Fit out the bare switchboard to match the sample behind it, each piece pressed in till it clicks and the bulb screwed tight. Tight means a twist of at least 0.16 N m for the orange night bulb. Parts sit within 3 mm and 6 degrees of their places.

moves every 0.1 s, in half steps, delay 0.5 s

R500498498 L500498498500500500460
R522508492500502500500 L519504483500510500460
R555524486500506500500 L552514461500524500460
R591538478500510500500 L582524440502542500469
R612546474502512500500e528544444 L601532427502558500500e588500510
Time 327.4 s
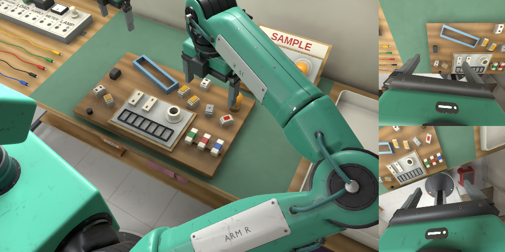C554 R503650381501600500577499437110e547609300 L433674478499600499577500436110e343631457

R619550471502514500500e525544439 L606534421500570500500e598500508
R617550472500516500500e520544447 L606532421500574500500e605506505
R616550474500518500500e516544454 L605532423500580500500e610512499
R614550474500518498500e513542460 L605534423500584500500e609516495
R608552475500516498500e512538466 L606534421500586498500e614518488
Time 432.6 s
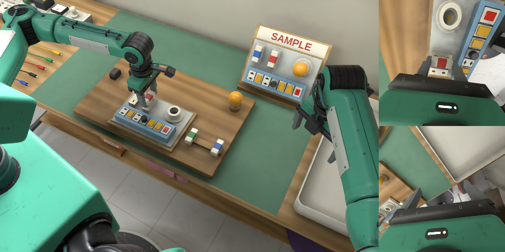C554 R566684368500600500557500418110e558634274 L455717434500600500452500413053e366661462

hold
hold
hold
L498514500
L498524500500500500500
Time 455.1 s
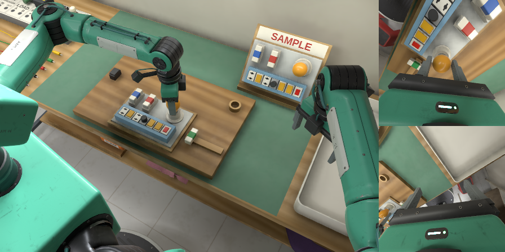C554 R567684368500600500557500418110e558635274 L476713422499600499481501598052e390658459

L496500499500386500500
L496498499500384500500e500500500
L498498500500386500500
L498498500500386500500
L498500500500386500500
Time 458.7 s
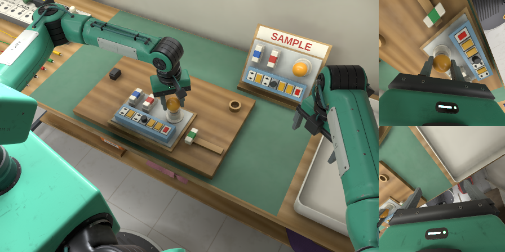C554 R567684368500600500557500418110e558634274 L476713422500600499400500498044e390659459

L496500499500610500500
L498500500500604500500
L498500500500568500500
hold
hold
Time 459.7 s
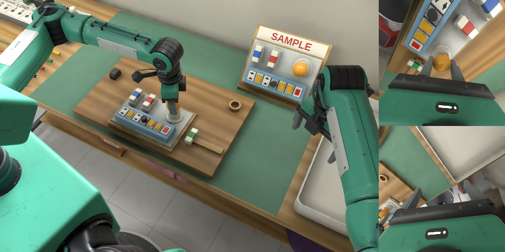C554 R567684368500600500557500418110e558634274 L476714422500600500502500600044e390658459

L498496500500476500500
L498496500500434500500e500500500
L498498500500402500500
L498498500500390498500e500502500
L498500500500388500500
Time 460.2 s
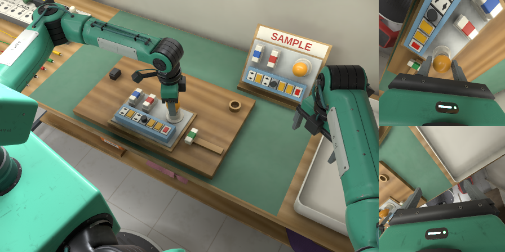C554 R567684368500600500557500418110e558634274 L476714422499600499502501600052e390658459

L498498502500388500500e504500499
L498498500500388500500
L496498499500390500500
L496498499500390500500e500504500
L498498500500390500500
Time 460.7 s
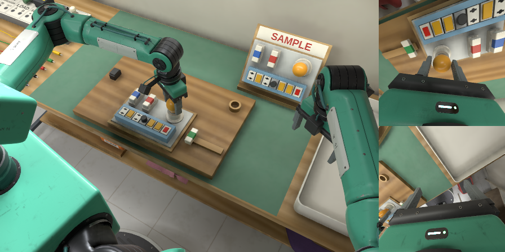C554 R567684368500600500557500418110e558634274 L476714422500600499429500570052e390659459

L498498500500390500500
L498498500500390500500e504500499
L498498500500388500500
L498498500500388500500
L496500499500388500500
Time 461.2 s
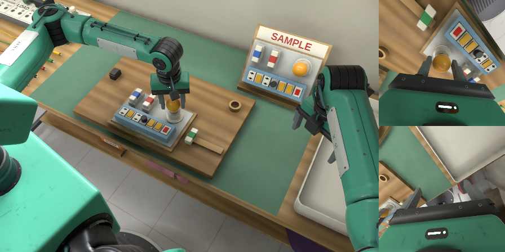C554 R567684368500600500557500418110e558634274 L476714422500600499403500477052e390659459

L496500499500390500500e500504500
L498498500500390500500
L498498500500388500500
L498498500500412500500
L496498499500456500500
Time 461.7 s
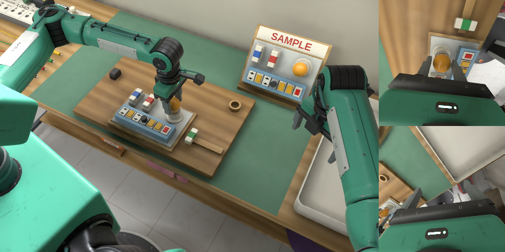C554 R567684368500600500557500418110e558634274 L476714422500600500467499405052e390660459

hold
hold
hold
L498500500500500500488
hold
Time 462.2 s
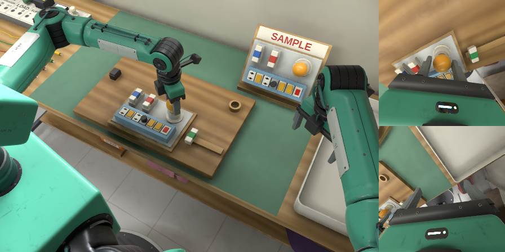C554 R567684368500600500557500418110e558634274 L476714422499600500545500411052e390661459

hold
hold
L498498500498524498500e500494500
L498500500498568498495
L498500500500598500500
L498500500500610500500
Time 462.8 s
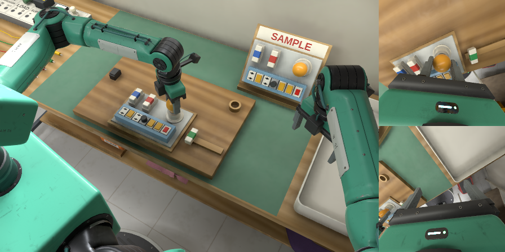C554 R567684368500600500557500418110e558634274 L476714422499600500545500411043e390661459

L498500500500612500500e498496502
L498500500500612500500
L498500500500612500500
L498500500500610500500e500500500
L498500500500610500500
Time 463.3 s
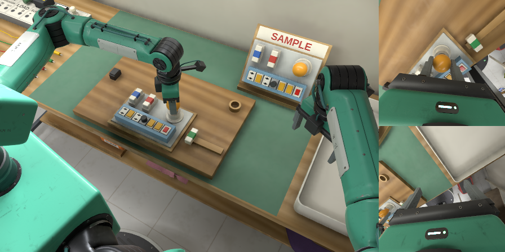C554 R567684368500600500557500418110e558634274 L476714422499600499486499401043e390660459

L498500500500612500500
L496500499500612500500e500498500
L496500499500612500500
L496500499500612500500
L498500500500612500500e504498499
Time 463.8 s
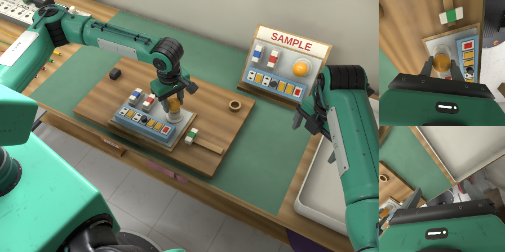C554 R567684368500600500557500418110e558634274 L476714422500600500409499459043e390659459

L498500500500612500500
L496500499500612500500
L496500499500612500500
L496500499500612500500e504496499
L496500499500590500500
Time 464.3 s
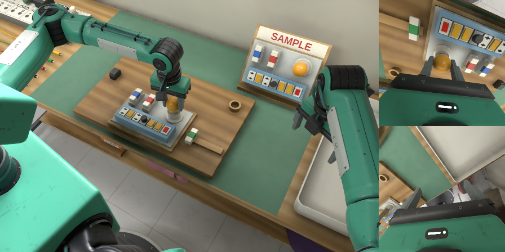C554 R567684368500600500557500418110e558634274 L476714422500600500417500556043e390659459

L498500500500546500500
hold
hold
hold
L498498502500502498518
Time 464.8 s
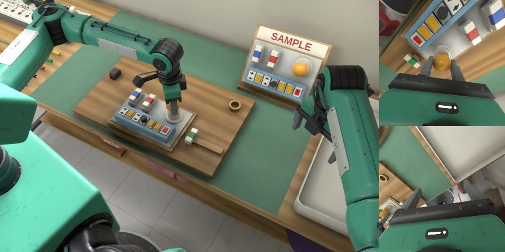C554 R567684368500600500557500418110e558634274 L476714422499600500496500600044e390658459

hold
L498498500500502500500
hold
L496482499
L496450499
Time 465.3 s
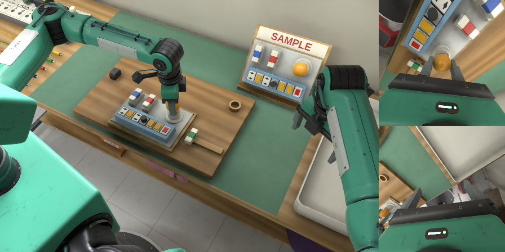C554 R567684368500600500557500418110e558634274 L476714422500600500502501600058e390658459

L494432501
L487436502
L477446504
L468454506
L455458512e460476507
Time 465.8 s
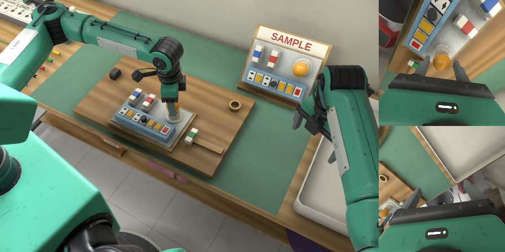C554 R567684368500600500557500418110e558634274 L476710422500600499502501600061e390656459

L440464516
L419464522
L395458528500500500500
L391458529
L410466524e413488499
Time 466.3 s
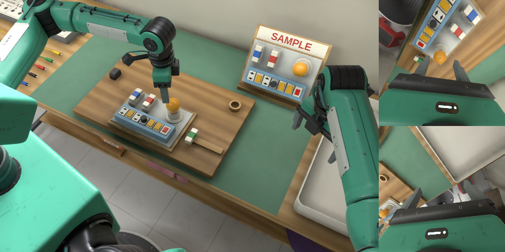C554 R567684368500600500557500418110e558634274 L470696424500600500502500600061e384649460

L445480514
L477490506
hold
L500498500502500500500
hold
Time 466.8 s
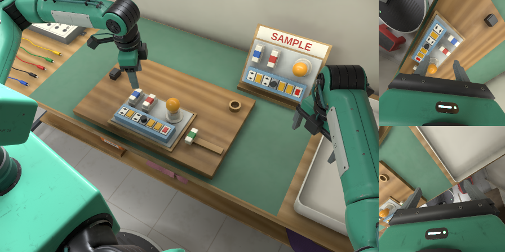C554 R566684368500600500557500418110e558634274 L446687431500600500502500600061e360646462

L496498497
hold
hold
hold
hold
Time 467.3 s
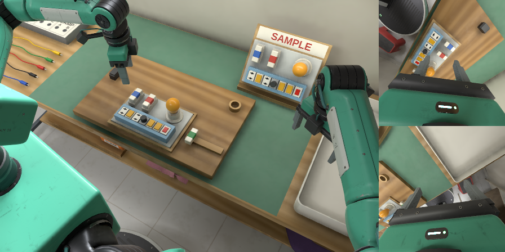C554 R567684368500600500557500418110e558634274 L444685432500600501503499600061e357645461

hold
hold
hold
hold
hold
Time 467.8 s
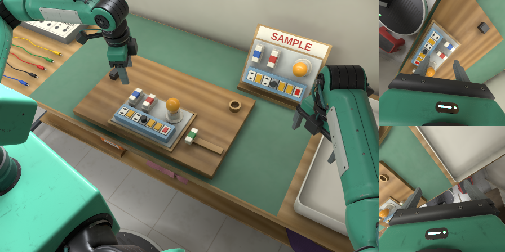C554 R566684368500600500557500418110e558634274 L444685432500600501503499600061e357645461

hold
hold
hold
hold
hold
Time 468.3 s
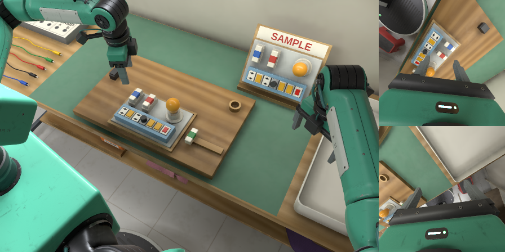C554 R566684368500600500557500418110e558634274 L444685432500600501503499600061e357645461

done
